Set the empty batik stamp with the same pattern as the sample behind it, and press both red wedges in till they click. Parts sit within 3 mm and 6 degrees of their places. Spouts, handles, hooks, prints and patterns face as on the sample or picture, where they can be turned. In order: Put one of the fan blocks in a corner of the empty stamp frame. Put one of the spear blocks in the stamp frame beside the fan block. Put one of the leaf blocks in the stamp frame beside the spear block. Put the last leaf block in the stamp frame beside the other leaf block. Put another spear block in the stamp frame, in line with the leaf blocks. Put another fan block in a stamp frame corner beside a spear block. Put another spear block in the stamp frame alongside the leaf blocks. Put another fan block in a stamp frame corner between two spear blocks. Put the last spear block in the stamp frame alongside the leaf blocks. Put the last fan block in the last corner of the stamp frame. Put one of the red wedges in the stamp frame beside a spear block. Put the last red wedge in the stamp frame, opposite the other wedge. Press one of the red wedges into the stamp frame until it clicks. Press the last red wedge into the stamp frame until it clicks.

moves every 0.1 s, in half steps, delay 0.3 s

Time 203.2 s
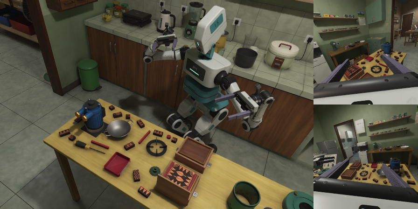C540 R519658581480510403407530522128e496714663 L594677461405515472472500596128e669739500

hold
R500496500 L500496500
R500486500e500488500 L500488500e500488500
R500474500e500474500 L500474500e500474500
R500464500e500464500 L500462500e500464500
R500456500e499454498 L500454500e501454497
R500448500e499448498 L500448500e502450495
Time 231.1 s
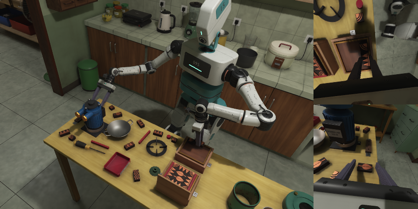C540 R408753546459564436416500554078e502718624 L577739455513599491552501586029e638669435

hold
hold
R500500500500500500460 L500500500500498500510
R500500500500500500460 L500500500500498500507
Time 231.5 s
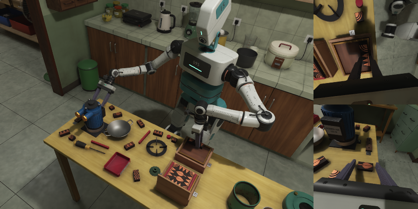C540 R408755546459564436416500554078e502718624 L577742455513599491552500586029e638669436

R500500500500500500460 L500500500500500500500
hold
hold
hold
hold
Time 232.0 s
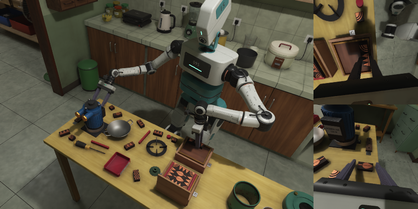C540 R408755546459564436416500554078e502718624 L577742455513599492551500586039e638669436

hold
R500500500500500500460
R500500500500500500490
R500500500500500500490
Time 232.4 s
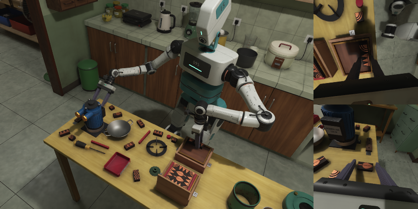C540 R408755546459564436416500554059e502718624 L577742455513599492551500586036e638669436

R500500500500500500490
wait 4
R500484500 L500494500
R501466497 L500488500
R504450492500504500500 L500482500
R509442482500508500500e497500497 L500478500
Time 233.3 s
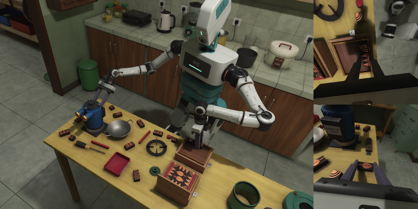C540 R408754546459564436416500554058e502718625 L577741455513599492551500586036e638669435

R515432471500512500500e498502488 L500472500
R520426461500516500500e495502480 L500468500
R523422456500518500500e489502470 L500466500
R522420454500520500500 L500466500
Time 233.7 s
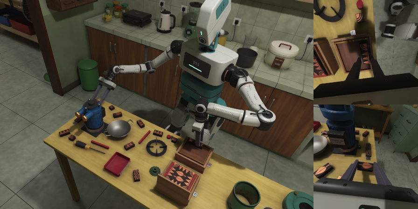C540 R410741542455564438419500559058e501717624 L577736455513599492551500586036e638668435

R522420454500520500500 L500466500
R524420453498520501500 L500470500
R526420453498520501500 L500476500
R526420453500520500500e461466448 L500482500
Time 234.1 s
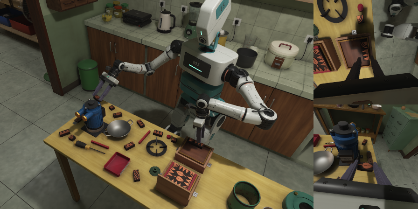C540 R415724532446564446429500570058e497717616 L577729455513599492551500586036e638665435

R525420451500520500500e448444461 L500490500
R525424451499522498500e444432462
R531440445499524498500e452432449 L500500500
R535460437499528498500e464436434
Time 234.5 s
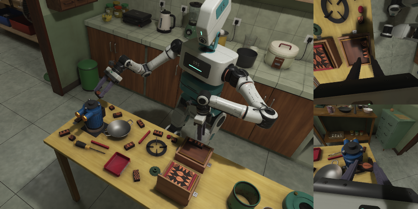C540 R420706522438564455441499581058e489709605 L577725455513599492551500586036e638664435

R541484429500532500500e477442421
R544504425500532500500e483440421
R543516428498530501500e490438423
R537518436497528499500e502446421
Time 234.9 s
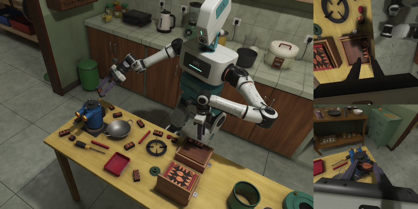C540 R428697508430564470460500592058e480695590 L577725455513599491551500586036e638663435

R531516449499524498500e511460428
R527512461500518500500e513468445
R516506478
hold
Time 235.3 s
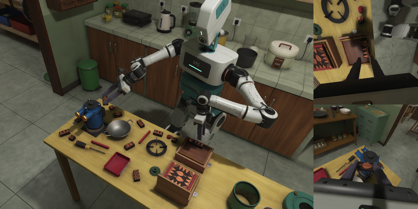C540 R436700494425564486481500598058e481684573 L577725455513599491551500586036e638664435

hold
hold
hold
hold
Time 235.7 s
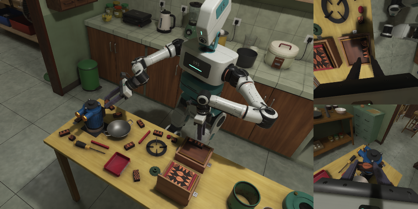C540 R438701491424564489485500599058e481681570 L576725455513599492551500586036e638663435

R500502500500502500500
R499502498
R499500498
hold
hold
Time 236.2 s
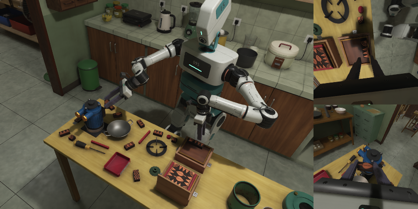C540 R438701491424564489486500599058e482682569 L577725455513599492551500586036e638664435

B501500501
B509500508
B519500517
B524500521
B518500516
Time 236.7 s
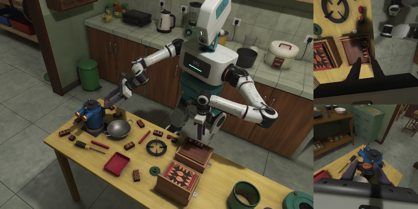C540 R438700489424564488485500599058e481681567 L577724454513599491551501586036e638664434

B505500509
B494500510
B486500520
R502500499 L502500499 B481500532
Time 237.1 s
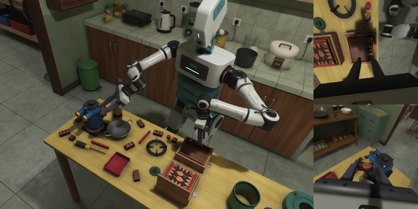C540 R435701476425564485480499598058e475681557 L576725448514599493546500589036e639664432

R503500497 B476500543
L504500501 B471499552
B467498560
R503498501 B464497567
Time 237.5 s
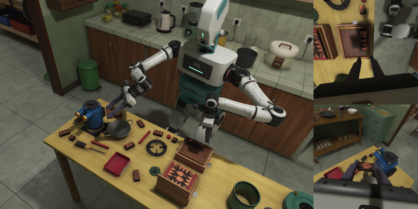C540 R449701468427564478471500596058e482681552 L592725453515599494538500592036e656663442

R502498499500498500500 B461497572
B459497575
B458497577
B457497577
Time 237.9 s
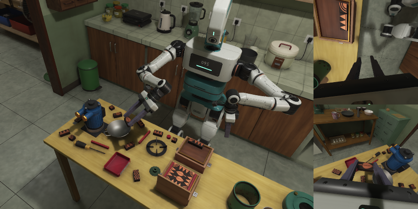C540 R481701453432564464452499588058e496681542 L624725467515599497519500598036e689664470

B458497575
B460497572
B463498568
B467498561
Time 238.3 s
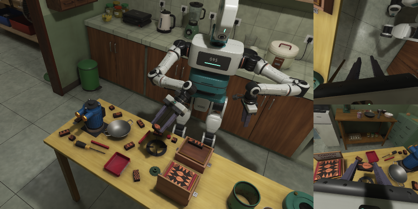C540 R521701445443564449433499574058e514681535 L657725492515599500495500600036e719664510

R500500500499500498500 B471498553
R497502499 B476499544
R496502499 B482500534
L499500498 B487500524
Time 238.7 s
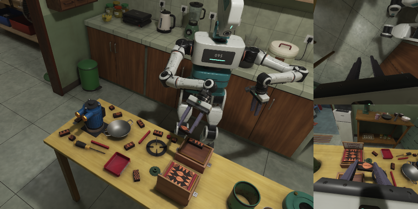C540 R554700445454564439420500560058e530681532 L678725517515599503476501597036e736664546

B493500513
R496500499 L497500497
hold
hold
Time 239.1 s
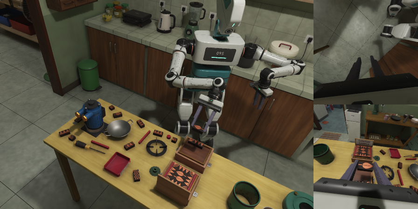C540 R567701447459564435416500554058e537681532 L685725529515599504469501595036e741664562

L501500502
hold
hold
hold
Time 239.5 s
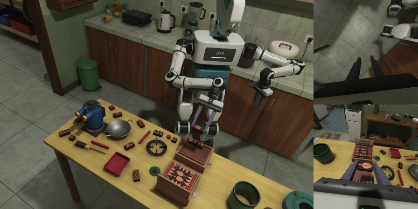C540 R567701447459564435416500554058e536681532 L685725528515599504469500595036e740664561

R502512499e496496499
R504528499e492494501
R506542498500498500500e490496501
R508552499e489500504
R508564499e492500503
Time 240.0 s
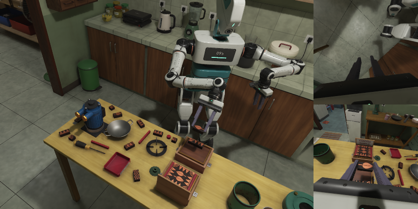C540 R567702447459564435416500554058e535681532 L685725528515599505469500595036e741664562

R510572499502498499500e496494499
R512574498e499494498
R510568499500498500500e503494497
R508556499e504496499
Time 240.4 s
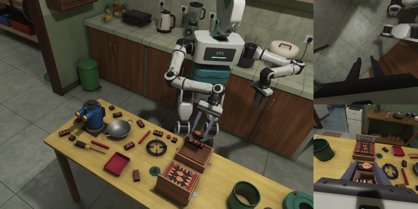C540 R569715447459564435415500553058e534680532 L685725528515599504469500595036e741664562

R506544500e504494499
R504524501e502496499
R500506500e498498501
hold
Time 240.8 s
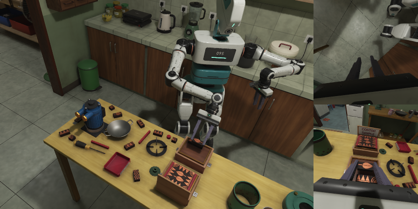C540 R570729446460564434415500552058e535679532 L685725528515599504469500595036e740663562

hold
hold
hold
hold
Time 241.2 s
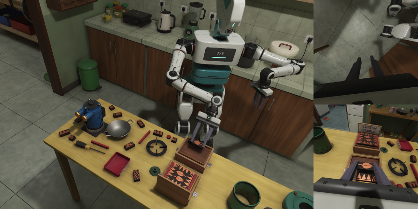C540 R571731446460564435414500552058e535679532 L685725528515599505469500595036e740663562

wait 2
R500514500500498500500e499496498
R500528500e501492497
R501526502e503492497
R504518505e503492497
R504518505e502498499
R501518502e504498499
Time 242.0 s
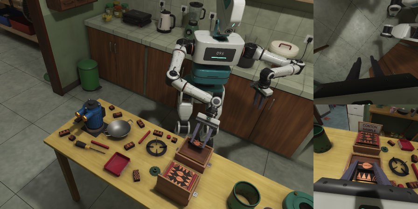C540 R571735446461564434414500551058e535678531 L685725528515599504469500595036e740663562

R500516500e506498498
R500512500500500500510
R500508500500500500507
hold
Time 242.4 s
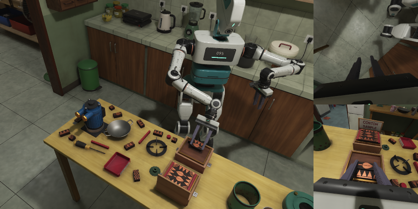C540 R571739447461564434414500551058e536677531 L685725528515599504469500595036e740664562

hold
hold
hold
hold
hold
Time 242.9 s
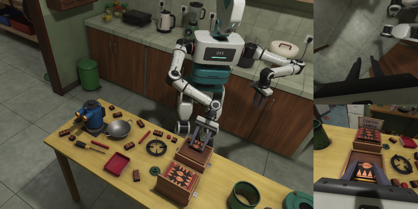C540 R571740447461564434414500551058e536678531 L685725528515599504469500595036e740664562

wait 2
R498482501
R495464504
R479462514502496499500
R460470525504490499512
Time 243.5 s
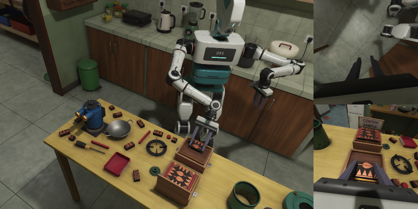C540 R571740447461564434414500551065e536677531 L685725528515599505469500595036e740664562

R439478536503486497500
R425488545504484499500
R418492550504482499500
R414494551506482498500
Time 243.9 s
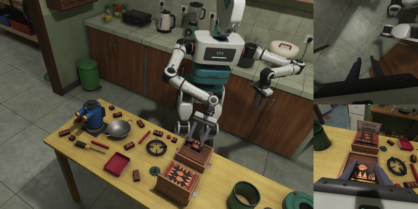C540 R565732451465565433412500547065e522672535 L685725528515599505469500595036e741664562

R413498554506482498500
R413500554506482498500e408478596
R411504554506482498500e419476602
R413504554506480500500e431478607
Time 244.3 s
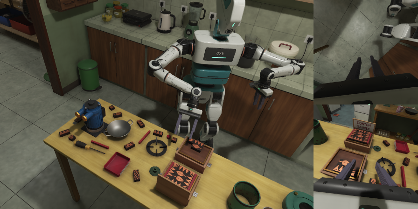C540 R547730462475568431406500534077e499669551 L685725528515599505469500595036e741664562

R413508556506480500500e443482611
R411508554506482498500
R412510556506482498500
R412510556506482500500
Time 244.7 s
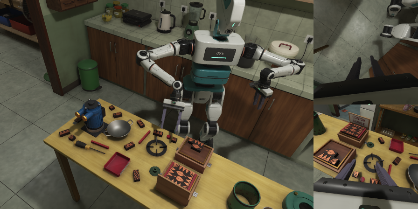C540 R527731474486571431402500519077e483664575 L685725528515599505469500595036e741664562

R413510554506480500500
R413512554506480500500
R412512556507480502500
R412514556507480502500
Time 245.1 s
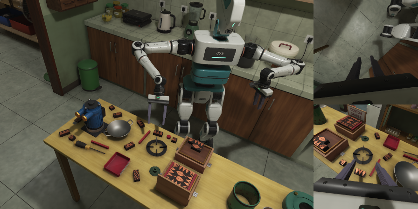C540 R508733487497574433400500505077e478661599 L685725528515599505469500595036e741664562

R413514556504480501500e503494556
R413516556504480501500e505502545
R415518555505480502500
R417522554507480502500
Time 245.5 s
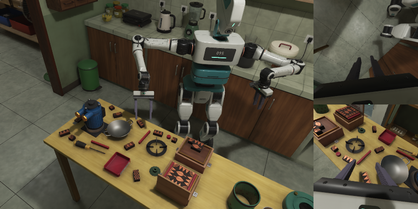C540 R488736499506577436400500491077e478659614 L685725528515599505469500595036e741664562

R417526554505480502500
R418528552505480502500
R422530550505482502500
R429528546504484501500
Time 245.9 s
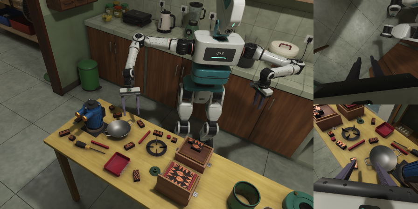C540 R469740511515579441403500476077e479660619 L685725528515599504469500595036e741664562

R439522538503486501500
R455516528503490503500
R476510515
R491504505501498502500
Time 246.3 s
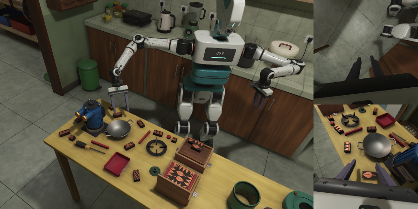C540 R453746522522581446407501464077e478662614 L685725528515599504469500595036e741664562

hold
hold
R501514502
R501526502
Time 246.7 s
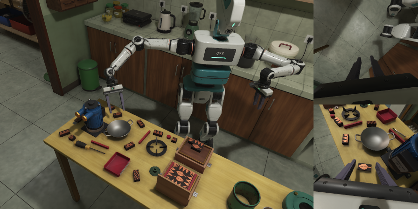C540 R448748525523582447408500460077e478662613 L685725528515599504469500595036e741664562

R500530500
R502528499
R500520500
R501512502
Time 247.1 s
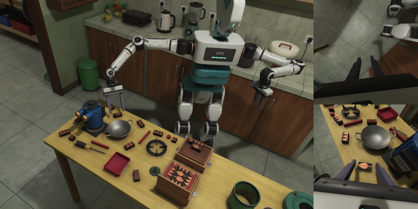C540 R448751525523582447408500460077e478662611 L685725528515599504469500595036e740664562

R500506500
hold
hold
R500500500500500500460
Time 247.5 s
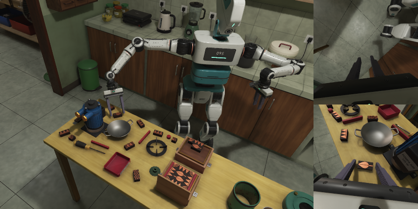C540 R449755525523582447408500460077e478663609 L685725528515599504469500595036e740664562

R500500500500500500460
R500500500500500500460
hold
R500500500500500500460
R500500500500500500490
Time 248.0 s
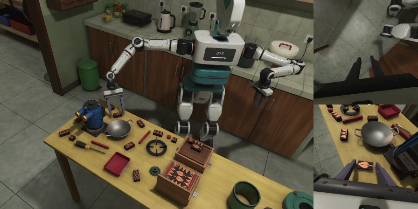C540 R449755525523582447408500460061e478663609 L685725528515599504469500595036e740664562

R500500500500500500490
R500500500500500500490
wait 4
R502482499
R505464496
R519456487500504500500
R534454477502508499500
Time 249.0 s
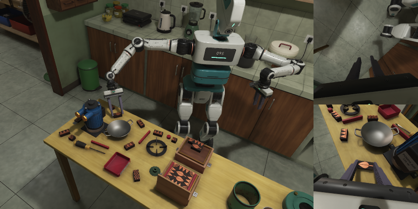C540 R449754525523582447408500460058e478663610 L685725528515599505469500595036e741664562

R551452463500512500500
R566452452500514500500
R575454446500516500500
R578456443499518498500
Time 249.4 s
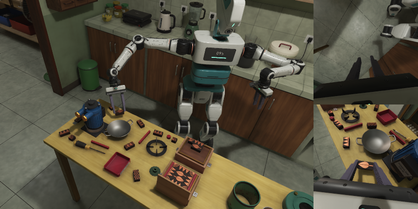C540 R456744520519582446406500466058e479661616 L685725528515599505469500595036e740664562

R581468440499520498500
R585478439499520498500
R586484438499520498500
R585486439499520498500
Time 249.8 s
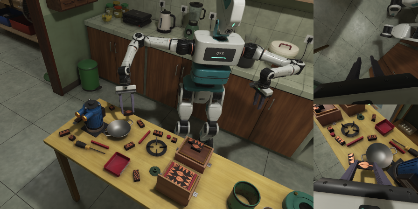C540 R472735508512582444402499479058e478658616 L685725528515599504469500595036e740664562

R585488439499520498500
R585488439500520500500
R585490439500520500500
R584490437498522501500e510514408
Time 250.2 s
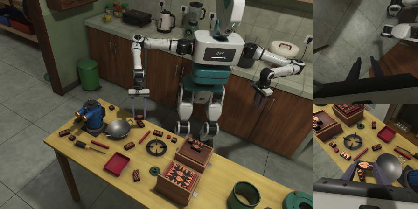C540 R492732494504582443400500493058e478659605 L685725528515599504469500595036e740664562

R585490439498522501500e518508400
R585492439499520498500e530512396
R585494439499520498500e538512396
R585496441500520500500
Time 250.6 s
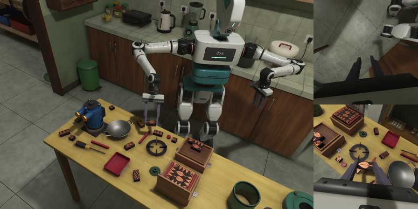C540 R510730480495582443400499509058e480663585 L685725528515599504469500595036e740663562

R585496441500520500500
R587496440500520500500
R587498440500520500500
R586498438498518501500
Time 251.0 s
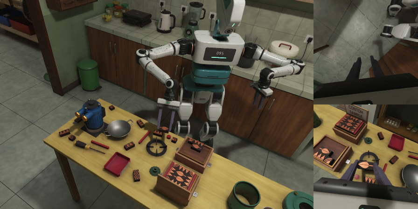C540 R529729467486582445403500524058e490665562 L685725528515599504469501595036e740664562

R587502440497518499500
R585504441497518499500
R580506444500518500500e607500437
R574508451500516500500
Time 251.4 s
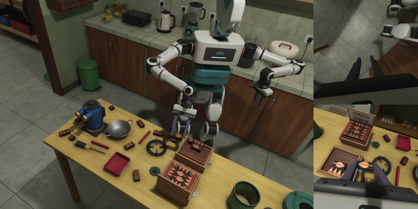C540 R548728453478582447408500538058e510668542 L685725528515599504469501595036e740664562

R562508459498512501500
R544512470498510501500
R524508483
hold
